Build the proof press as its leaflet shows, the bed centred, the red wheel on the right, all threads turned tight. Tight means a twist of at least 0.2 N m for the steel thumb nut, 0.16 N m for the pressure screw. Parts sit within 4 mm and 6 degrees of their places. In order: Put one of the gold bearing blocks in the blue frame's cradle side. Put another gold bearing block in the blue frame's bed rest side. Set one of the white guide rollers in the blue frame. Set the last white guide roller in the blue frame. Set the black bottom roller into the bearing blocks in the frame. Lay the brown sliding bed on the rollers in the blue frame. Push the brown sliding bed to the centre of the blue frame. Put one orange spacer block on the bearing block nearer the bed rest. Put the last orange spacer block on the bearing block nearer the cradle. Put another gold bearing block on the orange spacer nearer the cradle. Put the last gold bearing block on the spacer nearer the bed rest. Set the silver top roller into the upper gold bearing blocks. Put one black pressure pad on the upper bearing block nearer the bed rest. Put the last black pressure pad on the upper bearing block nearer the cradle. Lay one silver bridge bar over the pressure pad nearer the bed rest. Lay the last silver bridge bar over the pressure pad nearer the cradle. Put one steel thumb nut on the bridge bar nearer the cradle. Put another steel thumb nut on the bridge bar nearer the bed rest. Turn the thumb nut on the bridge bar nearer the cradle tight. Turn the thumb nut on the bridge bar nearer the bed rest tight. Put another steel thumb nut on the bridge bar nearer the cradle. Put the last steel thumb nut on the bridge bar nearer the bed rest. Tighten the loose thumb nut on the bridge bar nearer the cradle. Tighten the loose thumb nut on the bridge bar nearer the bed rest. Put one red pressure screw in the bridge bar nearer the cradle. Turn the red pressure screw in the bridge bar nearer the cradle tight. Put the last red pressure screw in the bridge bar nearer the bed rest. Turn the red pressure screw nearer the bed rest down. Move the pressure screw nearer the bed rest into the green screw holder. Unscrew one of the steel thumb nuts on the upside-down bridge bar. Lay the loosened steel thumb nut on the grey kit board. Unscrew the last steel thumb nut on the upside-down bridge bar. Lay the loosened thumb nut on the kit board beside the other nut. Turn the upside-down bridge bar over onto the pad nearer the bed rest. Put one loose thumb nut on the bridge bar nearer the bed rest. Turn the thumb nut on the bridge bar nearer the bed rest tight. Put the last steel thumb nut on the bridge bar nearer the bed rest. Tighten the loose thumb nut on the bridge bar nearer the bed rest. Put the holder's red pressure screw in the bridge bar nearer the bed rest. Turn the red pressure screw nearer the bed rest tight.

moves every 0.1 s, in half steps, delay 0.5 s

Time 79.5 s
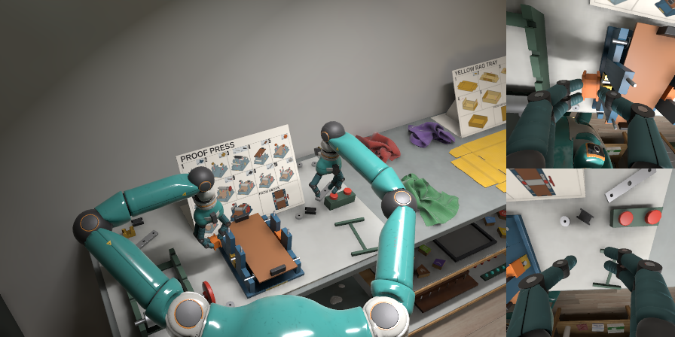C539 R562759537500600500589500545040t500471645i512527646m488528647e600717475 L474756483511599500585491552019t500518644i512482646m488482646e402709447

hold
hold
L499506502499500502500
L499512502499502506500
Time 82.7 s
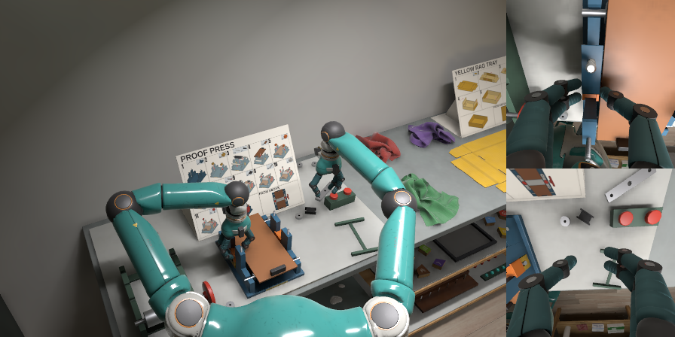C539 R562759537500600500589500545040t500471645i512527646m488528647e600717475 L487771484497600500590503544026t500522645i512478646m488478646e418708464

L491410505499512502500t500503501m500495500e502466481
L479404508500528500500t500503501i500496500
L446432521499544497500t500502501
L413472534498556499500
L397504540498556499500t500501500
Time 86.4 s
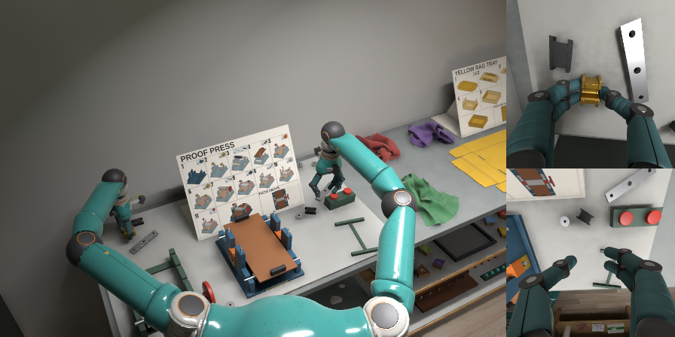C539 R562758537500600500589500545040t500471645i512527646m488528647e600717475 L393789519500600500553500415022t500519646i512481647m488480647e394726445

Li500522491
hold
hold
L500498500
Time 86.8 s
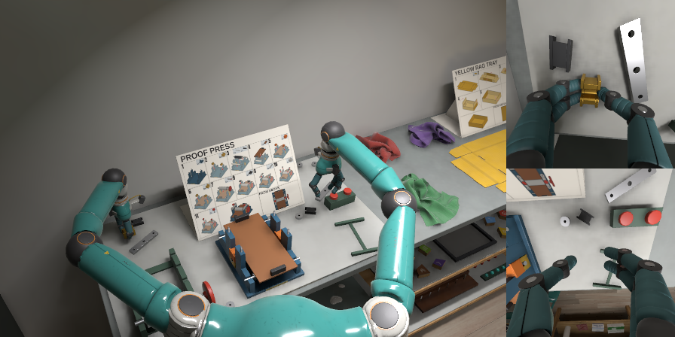C539 R562759537500600500589500545040t500471645i512527646m488528647e600717475 L393788519500600500552500415019t500517644i512482646m488481646e393726445

hold
L501498503
hold
L500498500
hold
R511496492500518500500 L512486494500496500500
R530490479500550500500 L535462486500488500500
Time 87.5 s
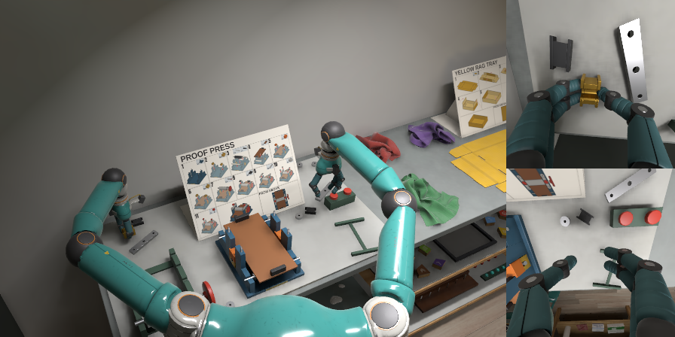C539 R562759537500600500589500545040t500471645i512527646m488528647e600717475 L393788519500600500552500415019t500517644i512482646m488481646e394726445

R546484469500574500500e552480474 L563444474500480500500
R553482463500582500500 L585442465500472500500
R551482462499584502500 L596444461500468500500e499474484
R549484466499586502500 L598446460500468500500e502476490
R549484466500584500500 L584454467498472499500e505480498
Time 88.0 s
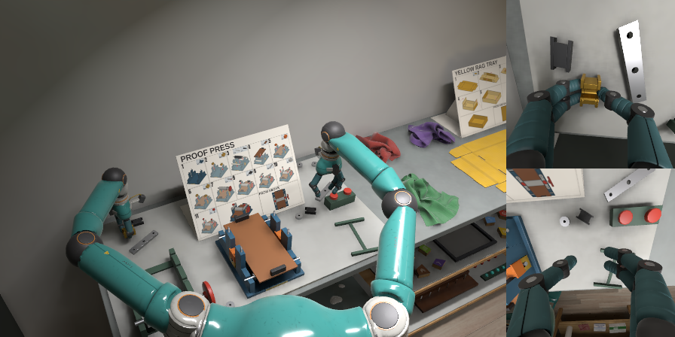C539 R563758537500600500592500540040t500471645i512527646m488528647e602716475 L394787519500600500553500415019t500517644i512482646m488481646e393726444

R550484464500584500500 L558468476498480499500e505492504
R545484466500578500500 L533482487498488499500e503496504
R540488472500568500500 L512494494
R528490482500548500500 L503498499
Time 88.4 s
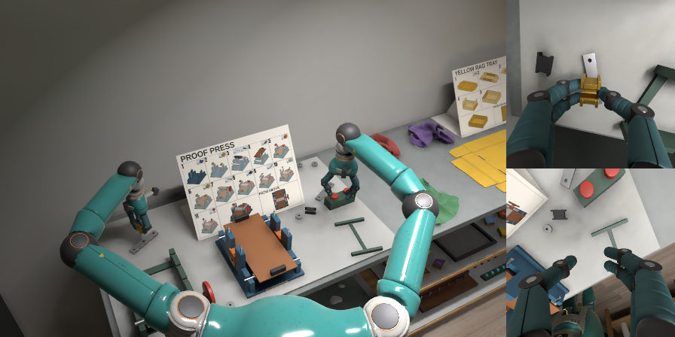C539 R573755529500600500598500481040t500471645i512527646m488528647e614713468 L411775512500600500569501427019t500517644i512482646m488481646e392721440

R513496491498522499500 L500500500
hold
hold
hold
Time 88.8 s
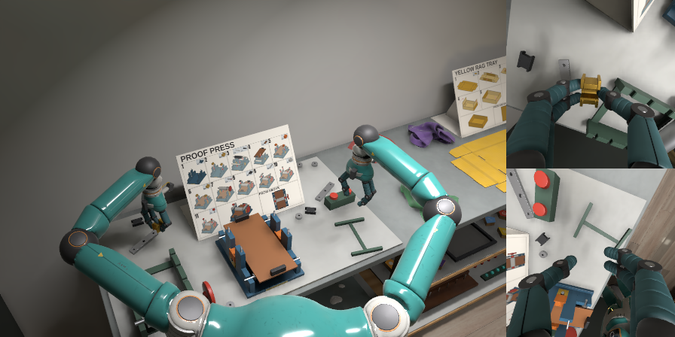C539 R584751522500600501569501427040t500471645i512527646m488528647e624710461 L425767506499600500579500439019t500517644i512482646m488481646e393718440

B500500501
B500497507
B500492516
B499488525
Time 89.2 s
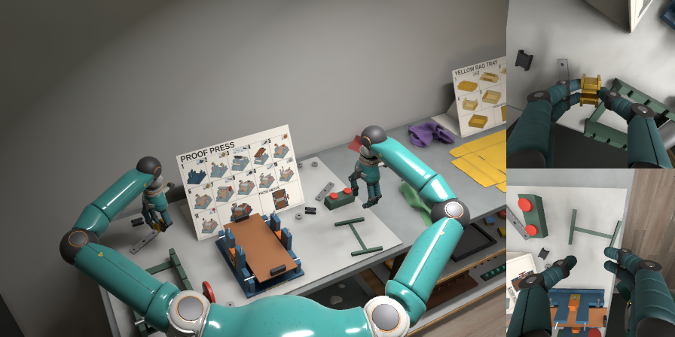C539 R588750519500600500551500414040t500471645i512527646m488528647e627709458 L425767506500600499580500439019t500517644i512482646m488481646e393718440

B499484533
B499481540
B499477547
B499474553
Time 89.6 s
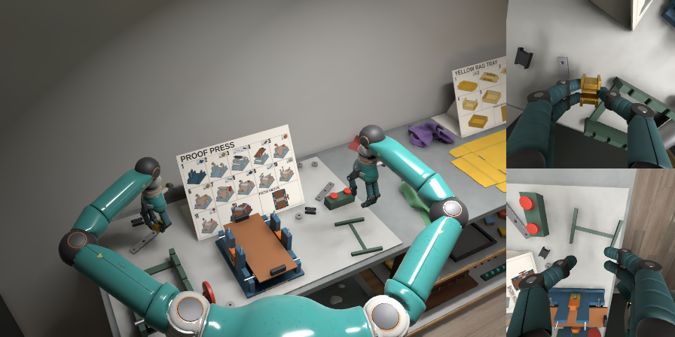C539 R586750520500600500552500415040t500471645i512527646m488528647e627709459 L424767505500600499580500440019t500517644i512482646m488481646e393718439

B500471559
B500469565
B500467569
B500465573
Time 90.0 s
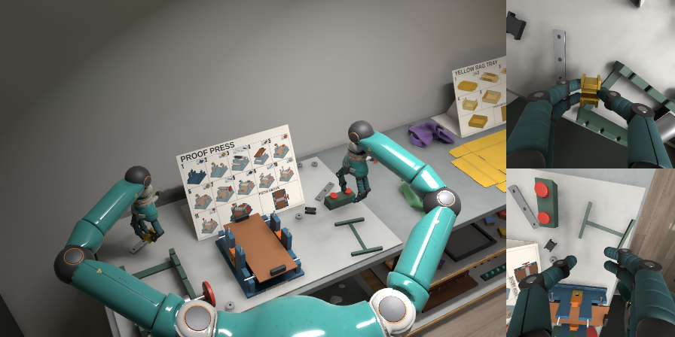C539 R578750526500600500561500421040t500471645i512527646m488528647e625709469 L419767493500600499586500450019t500517644i512482646m488481646e395718426

B500464575
B500463577
B500463578
Lt500475488m500523490 B500463578
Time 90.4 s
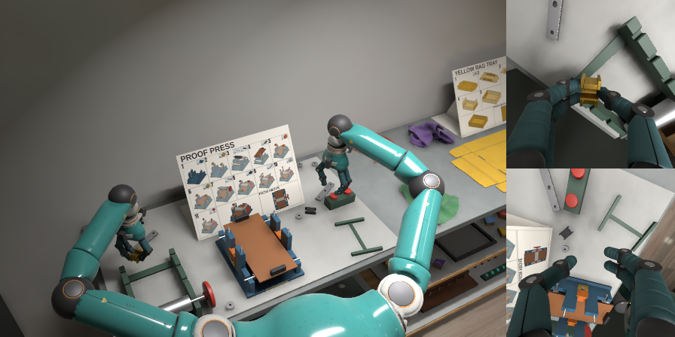C539 R563750534500600500575500434040t500471645i512527646m488528647e620709486 L412767472500600499594500467019t500517644i512482646m488481646e401718403

B500463577
B500463576
B500465573
B500467569
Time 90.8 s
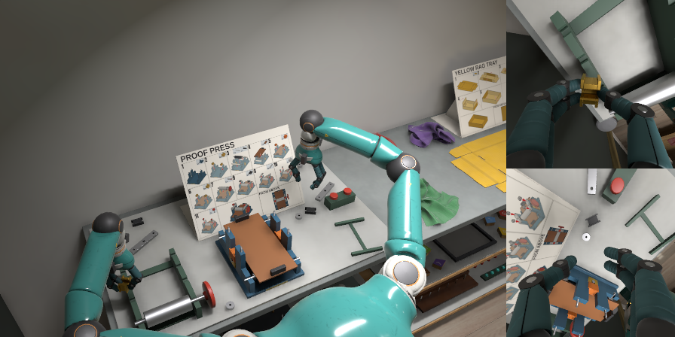C539 R542750541500600500588500453040t500471645i512527646m488528647e609709506 L410767445500600500599500490019t500517644i512482646m488481646e415718375

B499469565
B499471560
B500474554
B500478547
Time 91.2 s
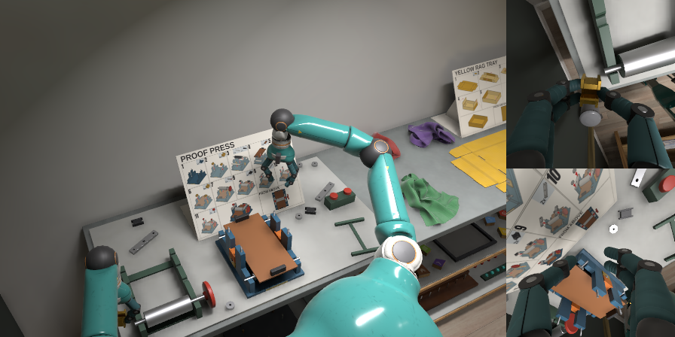C539 R520750542500600500597500476040t500471645i512527646m488528647e593709524 L415767417500600500599500513019t500517644i512482646m488481646e436718351

B499481540
B499484532
B499488525
B500492517
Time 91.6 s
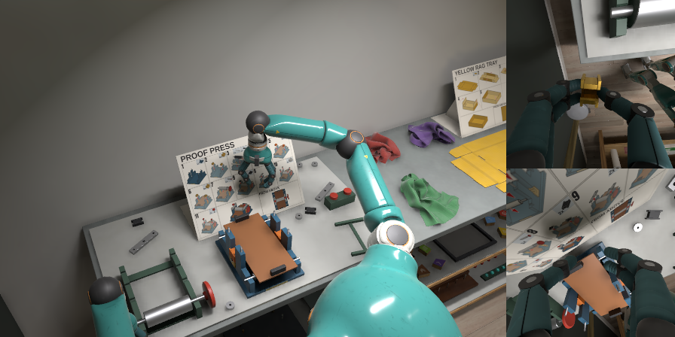C539 R503750539500600500600500495040t500471645i512527646m488528647e577709536 L423767396500600500595500533019t500517644i512482646m488481646e458718334

B500496508
hold
hold
hold
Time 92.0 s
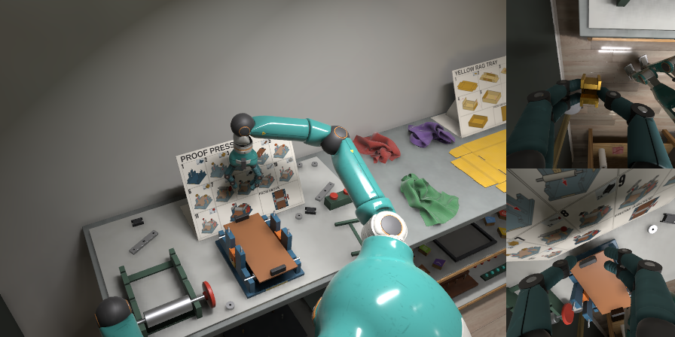C539 R492750535500600500600500507040t500471645i512527646m488528647e565709542 L430767384500600500590500543019t500517644i512482646m488481646e473718326

hold
R505502503500502500500t500499500i500502500m500501500 L502498505
R529506509502508501500t500494500i500507500m500507500 L515496525
R559510519502516501500 L529490551499500497500
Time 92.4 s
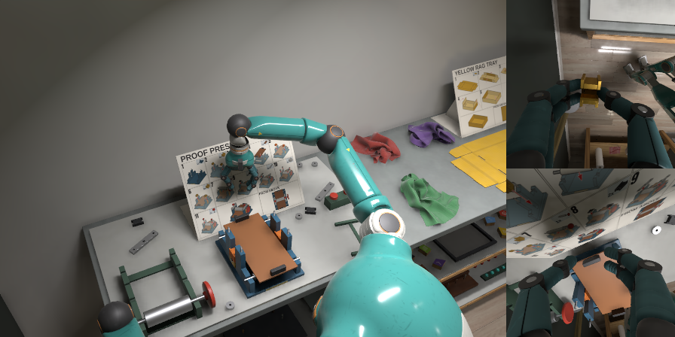C539 R490750534500600500600500509040t500471645i512527646m488528647e562709543 L431767382500600500589500545019t500517644i512482646m488481646e477718325

R588514528502522501500t500495500 L543486578500500496500
R604518533501526503500 L552484595500500496500
R609518536503528504500 L557484600500500496500e471486561
R612518535504530502500 L558482602501500494500e472484569
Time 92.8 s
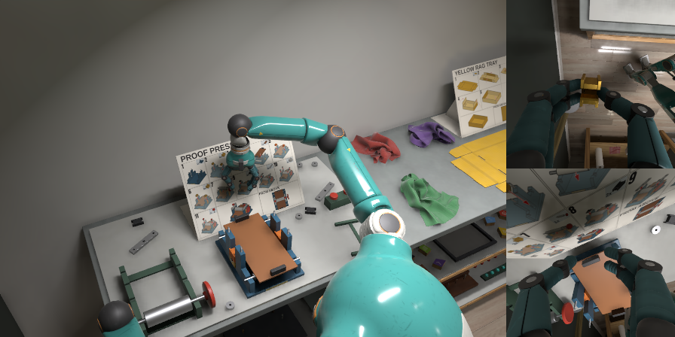C539 R491750535500600501600500507041t500470645i512528646m488528647e563710543 L432767383500600500589500545019t500517644i512482646m488481646e477718325

R610518534502530501500 L556482602e475484572
R609520536502528501500 L554482601500500496500e478484580
R609520536502528501500 L556484602501500494500t500476489i500523490e481484586
R608520538501530503500 L556484602501500494500e487484589
